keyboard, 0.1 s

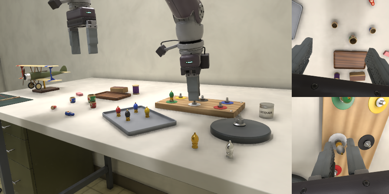R 134 138 642, 10 98 15, 30 -18 94, 24. L -197 -1 738, 0 100 0, -71 0 71, 94. Camera 188, -1 21 98, 100 4 0

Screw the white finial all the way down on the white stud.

R> k1 q13 l2
